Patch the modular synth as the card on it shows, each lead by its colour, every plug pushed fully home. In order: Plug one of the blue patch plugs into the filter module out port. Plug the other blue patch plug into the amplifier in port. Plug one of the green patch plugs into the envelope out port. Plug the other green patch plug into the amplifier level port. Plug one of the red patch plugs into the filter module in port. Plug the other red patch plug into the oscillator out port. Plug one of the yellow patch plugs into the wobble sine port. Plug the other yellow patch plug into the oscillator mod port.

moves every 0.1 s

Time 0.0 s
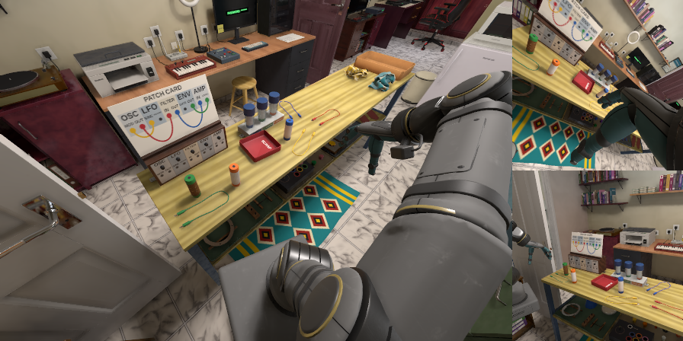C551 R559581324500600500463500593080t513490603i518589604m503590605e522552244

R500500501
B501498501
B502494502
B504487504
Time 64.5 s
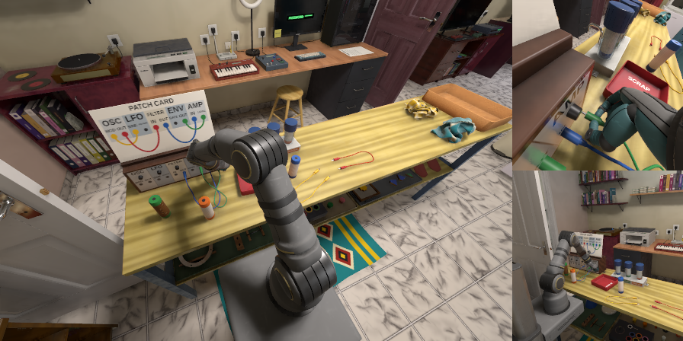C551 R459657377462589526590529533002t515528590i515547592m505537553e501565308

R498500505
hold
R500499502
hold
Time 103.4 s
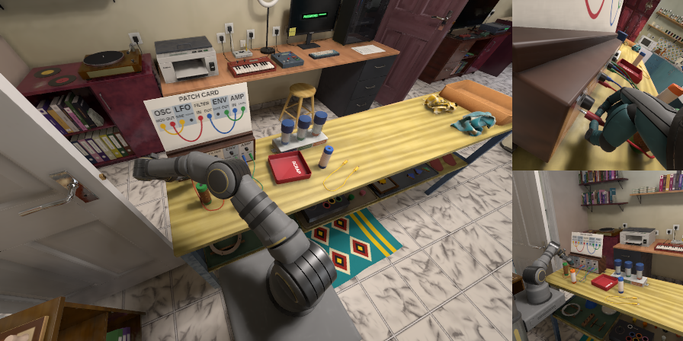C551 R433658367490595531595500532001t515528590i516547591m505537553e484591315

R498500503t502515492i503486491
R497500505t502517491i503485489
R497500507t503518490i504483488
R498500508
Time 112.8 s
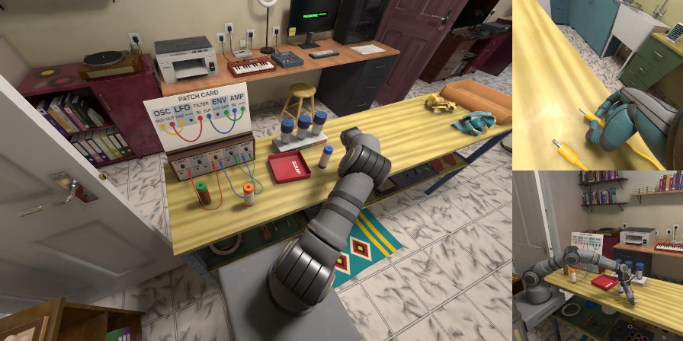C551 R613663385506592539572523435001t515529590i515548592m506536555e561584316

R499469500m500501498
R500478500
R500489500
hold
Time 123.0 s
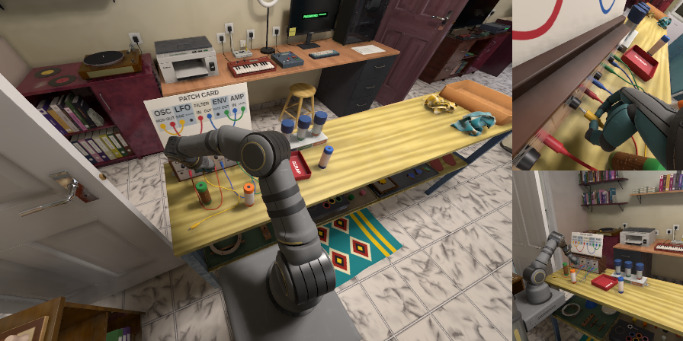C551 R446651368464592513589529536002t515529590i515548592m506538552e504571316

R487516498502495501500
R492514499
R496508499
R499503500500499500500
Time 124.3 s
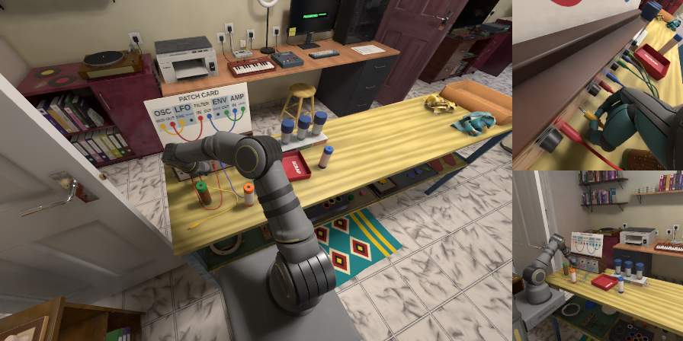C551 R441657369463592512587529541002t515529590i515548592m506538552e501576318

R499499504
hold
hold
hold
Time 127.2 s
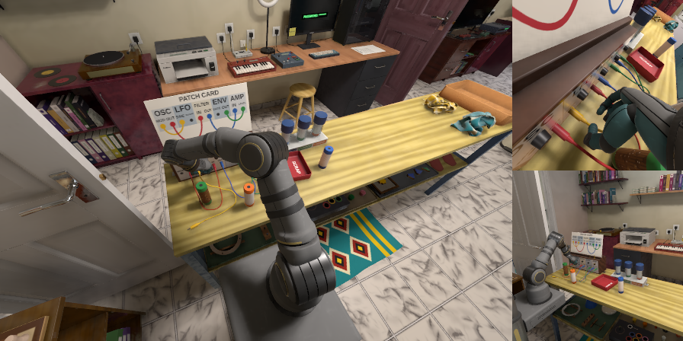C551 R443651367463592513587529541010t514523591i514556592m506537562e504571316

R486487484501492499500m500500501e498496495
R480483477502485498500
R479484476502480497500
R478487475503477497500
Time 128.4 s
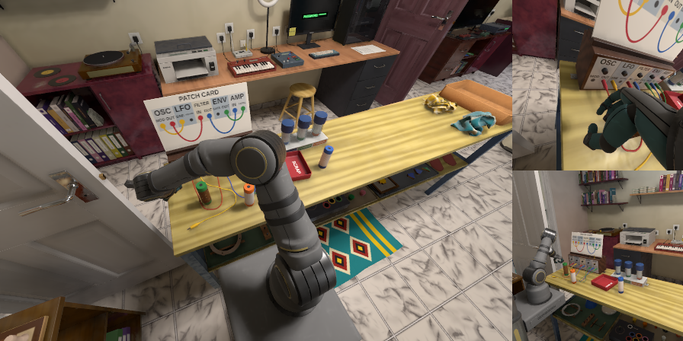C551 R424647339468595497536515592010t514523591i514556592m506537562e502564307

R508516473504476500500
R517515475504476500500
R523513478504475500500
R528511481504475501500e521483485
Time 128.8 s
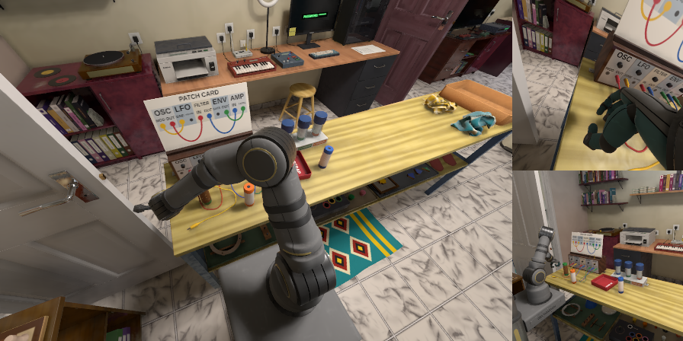C551 R428654328470595493501508600010t514523591i514556592m506537562e506559302

R531510483504476501500
R532509485503476501500
R533508487503476501500
R533507489503477501500
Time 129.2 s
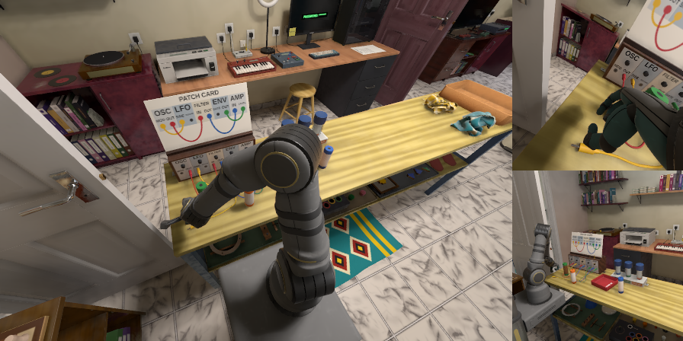C551 R440657322471595488470503595010t514523591i514556592m506537562e514553296

R530507490503479501500e526496500
R520505493502486501500e521500507
R509501498500493501500
hold
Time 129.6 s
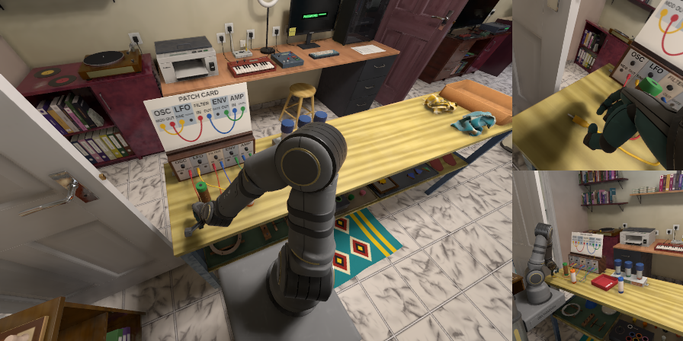C551 R448659319473595485452500588010t514523591i514556592m506537562e521552296

hold
hold
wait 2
R500500501
hold
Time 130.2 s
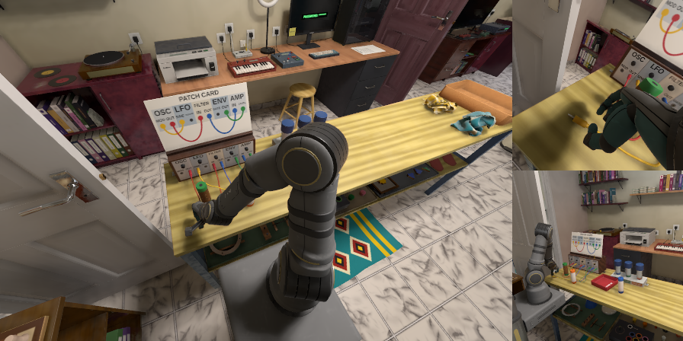C551 R448659319473595485451500587010t514523591i514556592m506537562e521552296

R500500501
hold
hold
R497509500498497503500e509514528
R493517500496494507500e518530552
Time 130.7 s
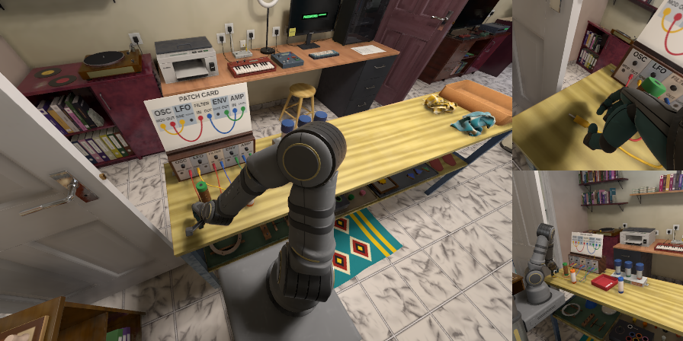C551 R447661319472594483450500586010t514523591i514556592m506537562e522554299

R491522500495494509500e523541561
R493520500496495508500e521542551
R495516498e514534535
R497512499499498502500e507524522
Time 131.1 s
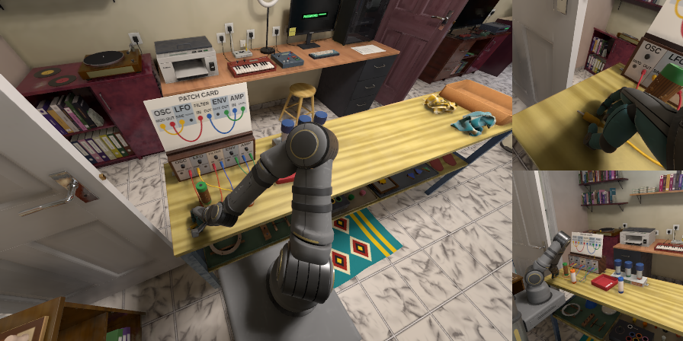C551 R444668318465591477445500583010t514523591i514556592m506537562e529568318

R499507499e502512510
Re501505504
hold
Rt500502500i500497500
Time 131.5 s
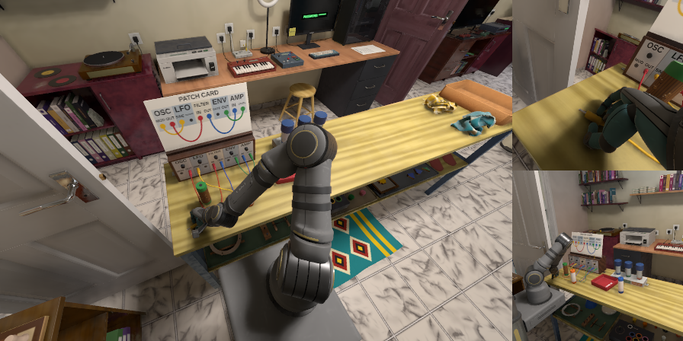C551 R444669318465591477444500583009t515524590i515556591m506537562e530571320

Rt500504500i500495500
hold
Rt500503501i501496501
Ri500496501
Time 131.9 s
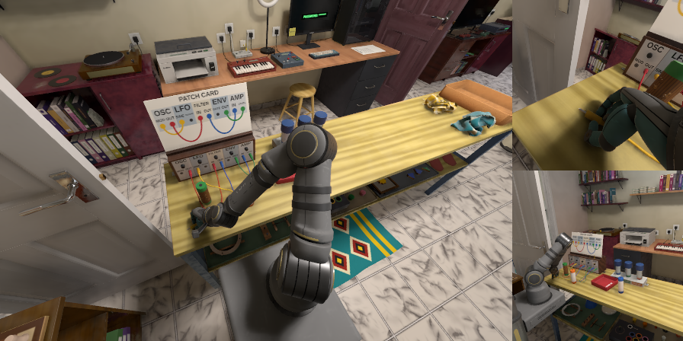C551 R444669318465591477444500583004t515527590i515550591m506537562e530571320

Rt499502501i500496501
Rt499498500i500499500
Rt500501498i501497498m500500499
Rt500505497i501494496m500500497
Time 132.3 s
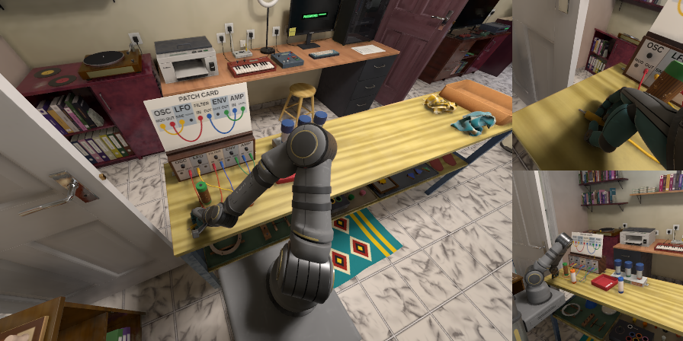C551 R444669318465591477444500583003t515527589i516548591m506537562e530571320

Rt500508497i501493496
Ri501494497m500500497
R500499501t500508497i501493497m500500497
R500496501e503500500
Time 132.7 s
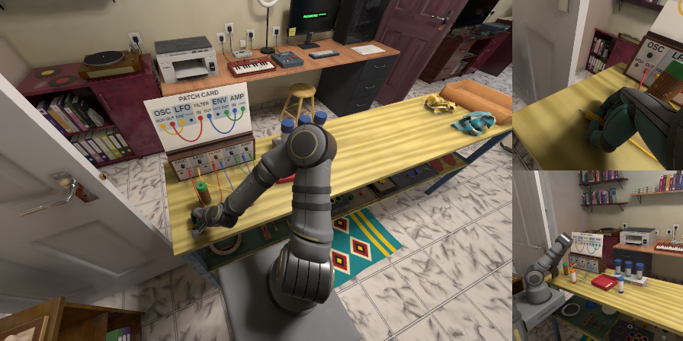C551 R444669318465591477444500583001t515528589i516547590m506537558e530571320

R500492501m500500497e506497497
R500487500t501505498i501495498e508494494
R500484500t500503499i500497499m500500497e508491491
R500482500e509490490
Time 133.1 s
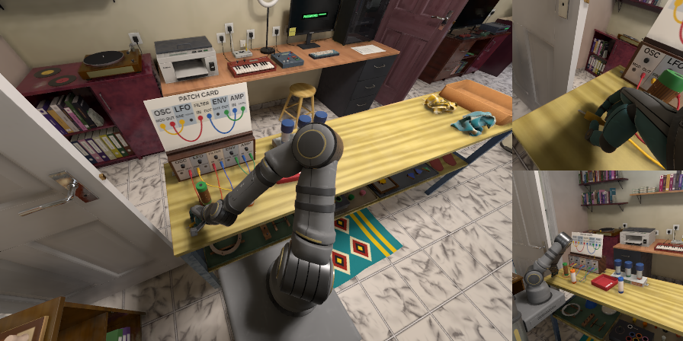C551 R444664318465591477444500583002t515528589i515548591m506537555e532569318

R501487500m500501498e507494493
hold
hold
hold
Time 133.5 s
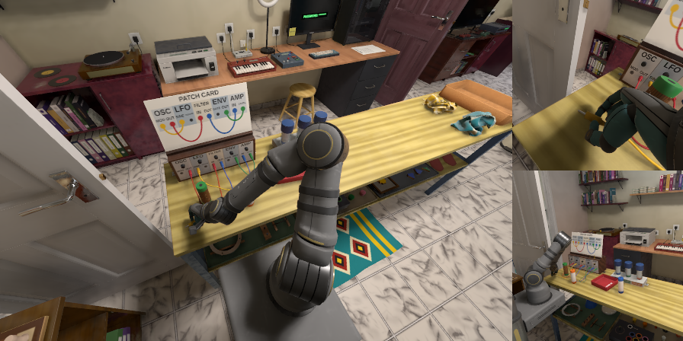C551 R444662318465591477444500583002t515528590i515548591m506538553e534568317

R495497504500508500500t501504499i501496498
R490495508501516501500t501505498i501495497
R486494511501521501500
R486494511501522501500t501506498i501494498
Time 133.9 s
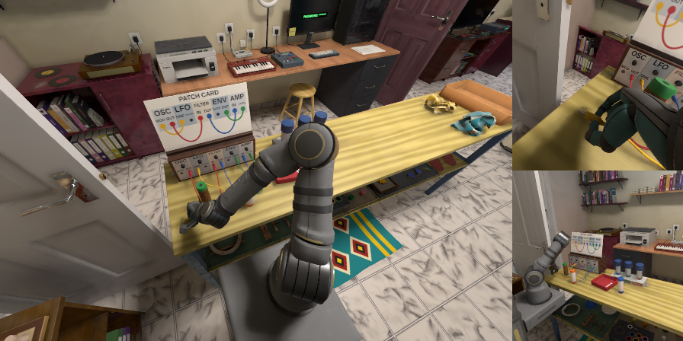C551 R440660321460590484461499592002t515528590i515548591m506538553e530568317

R487493511501522500500i501494498
R487493510502521500500
R487494511502521500500
R487494512502522500500
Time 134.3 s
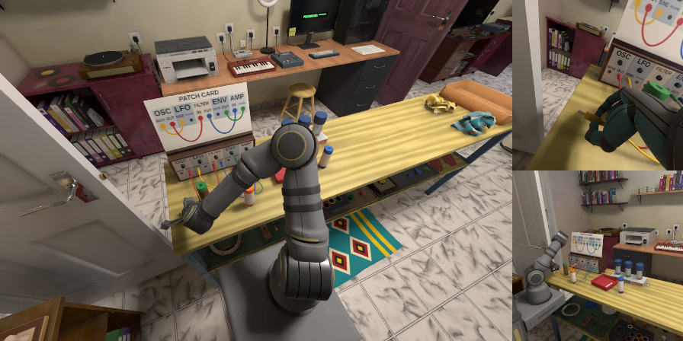C551 R435658326458591498488497599002t515528590i515547592m506538553e521569318

R488495513502522500500
R488495513502522500500
R488495513501521500500
R489495514501521500500
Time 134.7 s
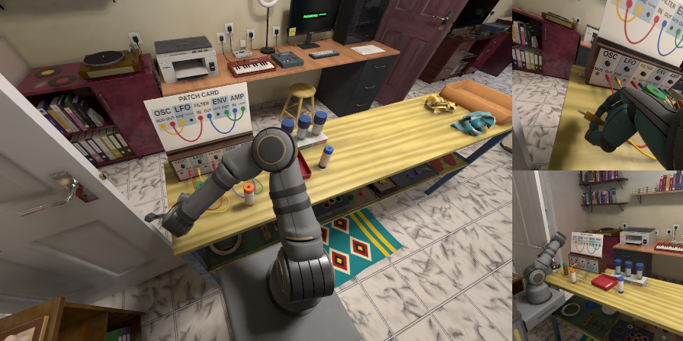C551 R430656331459591511516495599002t515528590i515547592m506538553e511571319

R490496515501521499500
R491496516502522499500
R492497516502522499500
R493498517502522500500
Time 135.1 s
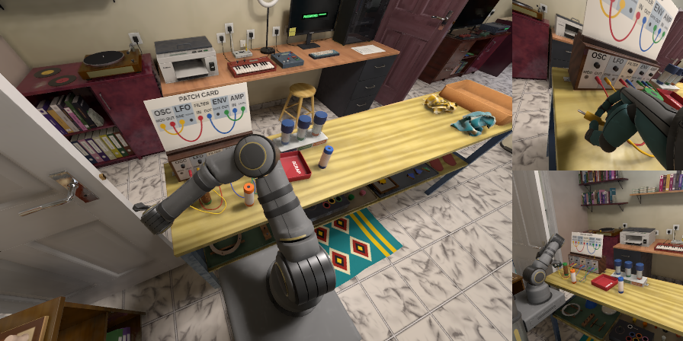C551 R427655337465591524543493590002t515528590i515547592m506538553e501576318

R494498518502521500500
R496499518501521499500
R498500518501521499500
R499500519501521499500
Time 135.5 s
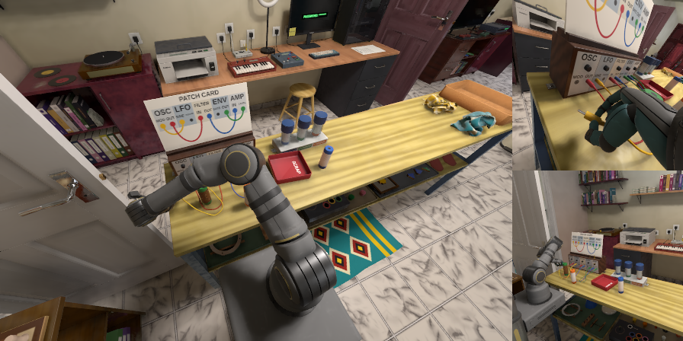C551 R426655344474591533566491575002t515528590i515547592m506538553e493581317

R500501519501522499500e482521499
R500501519501522499500
R501502519501522499500
R501502519502521499500m500500499
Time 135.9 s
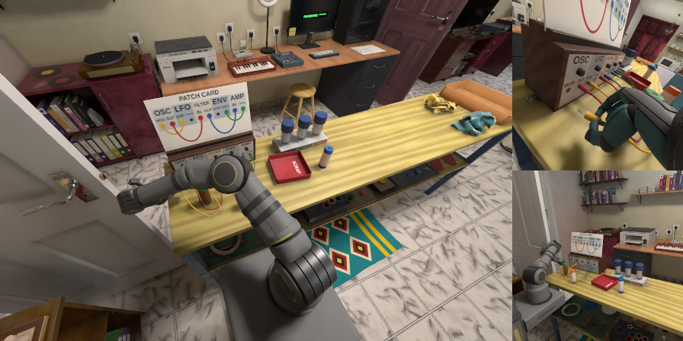C551 R426656351486591540584490553002t515528590i515547592m506538553e486589316

R501502520501521499500t501507498i501493496
R500503520501519499500t501508497i502492495
R501503522501513499500t501509496i502491494e484518490
R502503522t501511495i502490494
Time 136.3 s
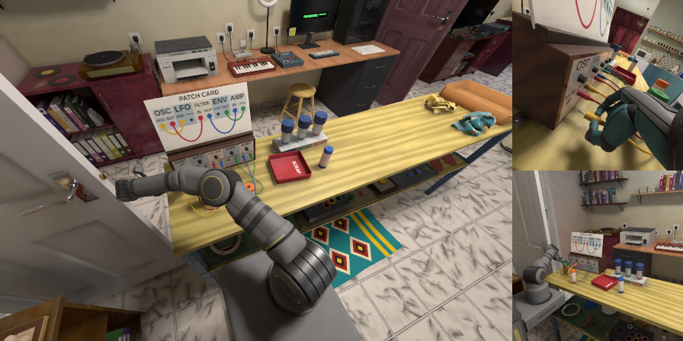C551 R426657358496590543593488535001t515528590i516547591m506538552e479597313

R502501516t502512494i502489493
Rt501508497i501492496
R501500502t501505498i501494497
hold
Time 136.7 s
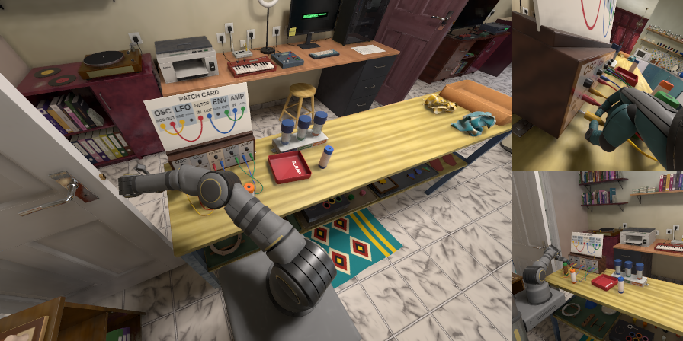C551 R427657362496590543593488534002t515528590i515547592m506538552e478599313

hold
R500499502499500500500
R499499503498500499500
R499499505
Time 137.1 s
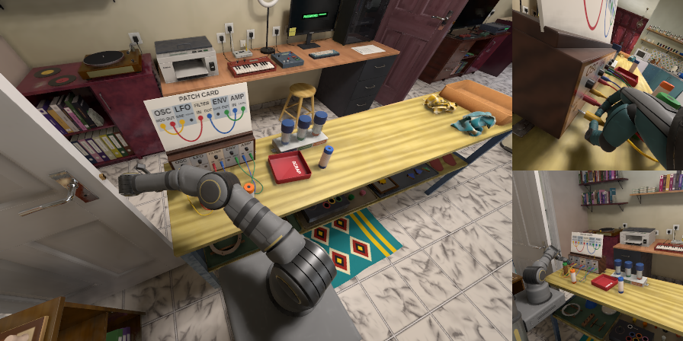C551 R426658362497591542593487534002t515528590i515547592m506538552e478599312

R499499505499500500500
R499499505
R498499505
R499499504
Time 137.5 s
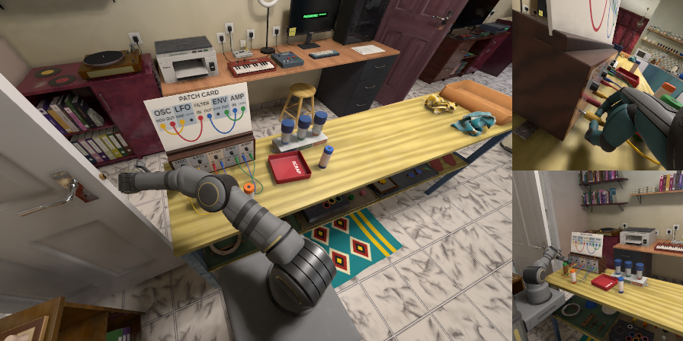C551 R425657364497591542593488534002t515528590i515547592m506538552e477601311

hold
hold
Rt501507497i501493496
Rt501510495i502490494
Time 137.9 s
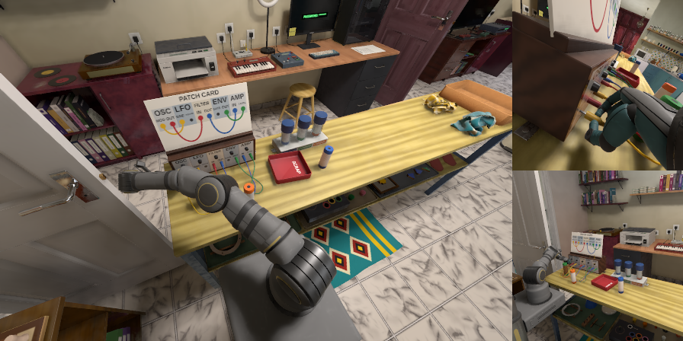C551 R425657364497591542593488534002t515528590i515547592m506538552e476601311

R499500502t502515492i503486491m500500501
R498500503t503517490i504484489
R497500505500499500500t503518489i504483487
R497499506
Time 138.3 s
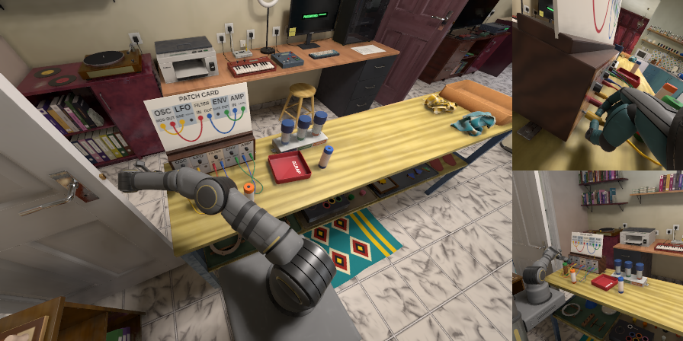C551 R424657365497591542593488534001t515529590i515547591m506538553e476602311

R498500508i504483488m500500499
R498500509
R497500510
R497500510
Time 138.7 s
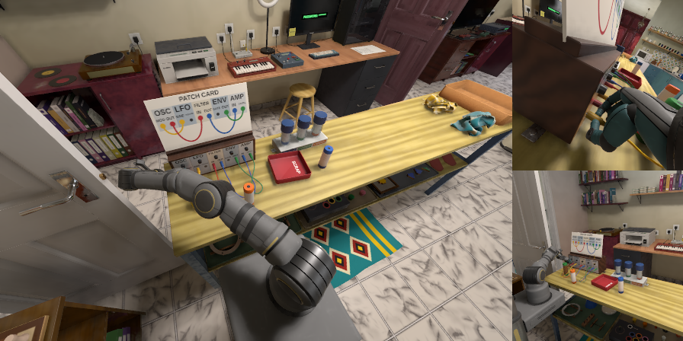C551 R423657367497591542593488534000t514530589i515548592m506538552e474605310

R497500509
R497500509
hold
Rt503512493i503485491
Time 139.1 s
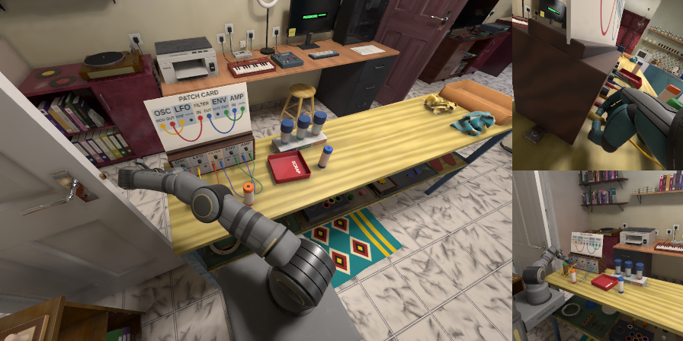C551 R423657369497591542593488534000t512531589i515549592m506538552e472607309

R499500505t502504498i501494497
R500500502t501499500i500499500
R502500499t501498500i500501500
R503499496t501497501
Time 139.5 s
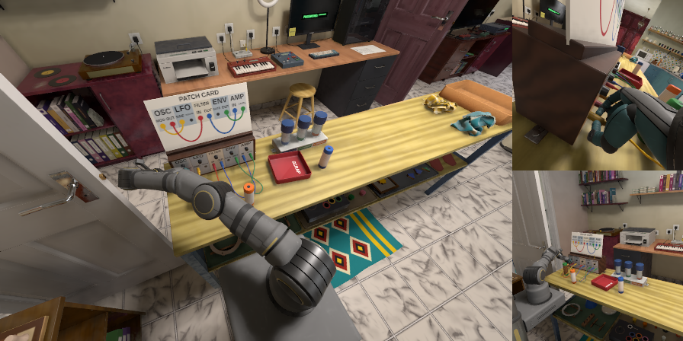C551 R423657367496591542593488535003t512529589i515551592m506538552e474605309

R504494491t501497500i500501499
R505488487t500495501i499505500m500500502
R506483484t501496501i499505500m500499505
R506483485m500498506
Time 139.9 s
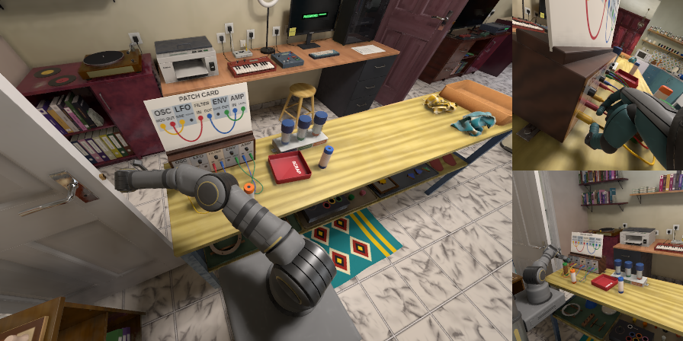C551 R425653363496591542593488535009t513524590i514555592m506537556e477599311

R504488490i500501500m500499506
R503495495m500500505
hold
hold
Rm499500501
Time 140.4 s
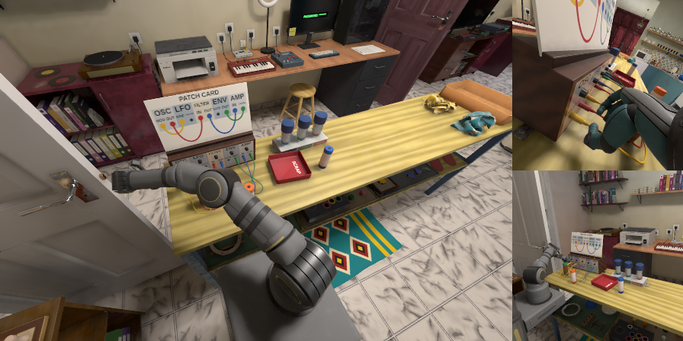C551 R426651360496591542593488535009t514524590i514556592m506536562e478595311

R501497500
R502487498500498501500m500500501
R504474496500496502500t500497501i499502500
R509462491499493504500t500491501i499508500
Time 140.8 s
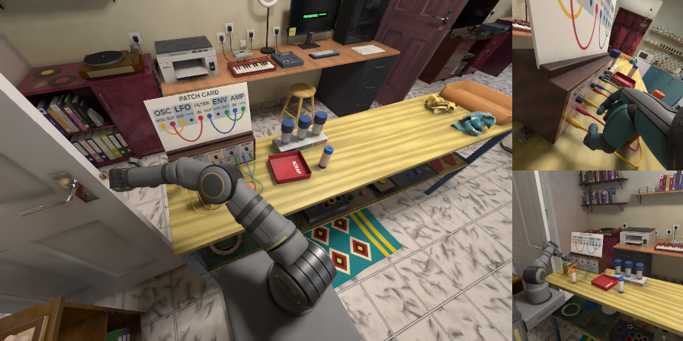C551 R426645359494591542592489538012t514522590i514557592m505536562e480591312

R514457486497490505500t498488501i498513499
R517456483497488505500t499486505i499516505
R518459482497488505500t499488506i499511506
R517466483497489504500i500507505
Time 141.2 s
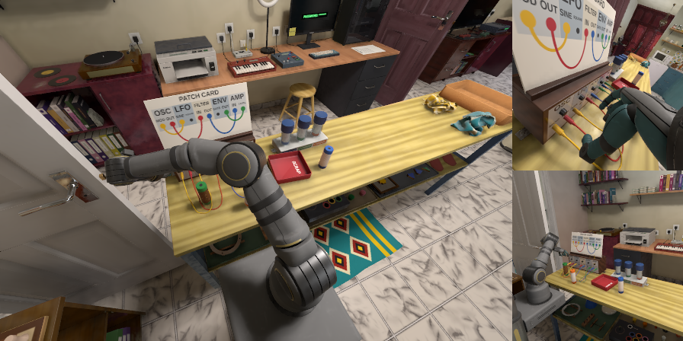C551 R431630353481591537586497551036t513507596i512574597m505536563e493574312

R515473486497491504500t500495502
R509484492
R504492497
hold
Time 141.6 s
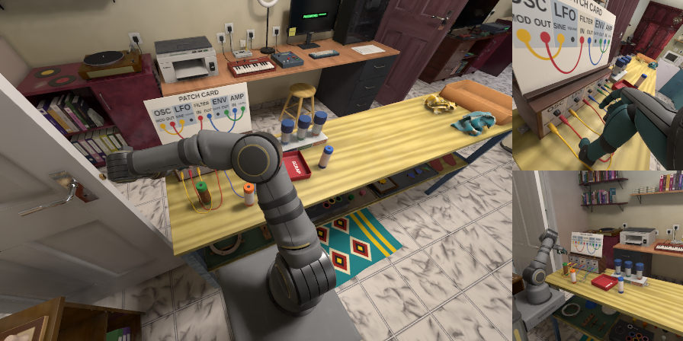C551 R434624350477591534582500557040t513503597i513576598m505536563e501566309

hold
hold
hold
hold
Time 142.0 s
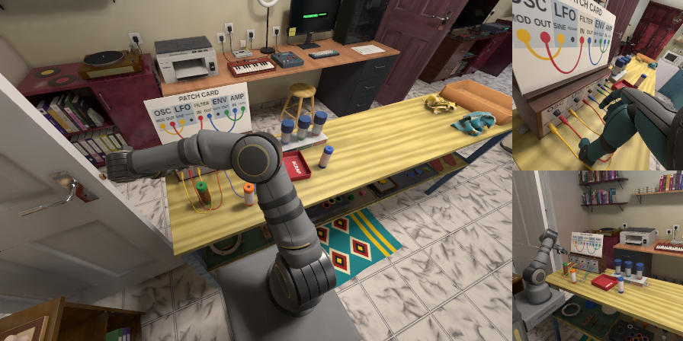C551 R434624350477591534583500556040t513503597i513576598m505536563e501566309

hold
hold
hold
hold
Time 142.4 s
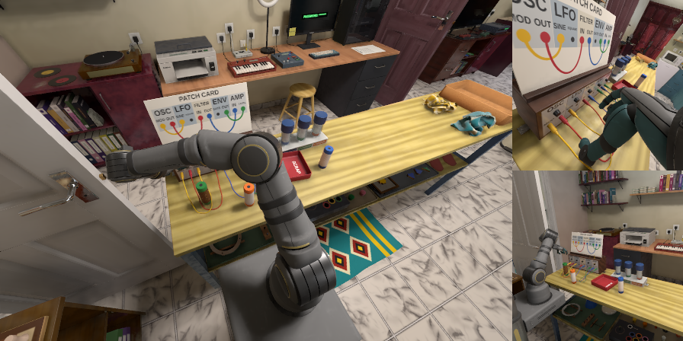C551 R434624350477591534583500556040t513503597i513576598m505536563e501566309

done
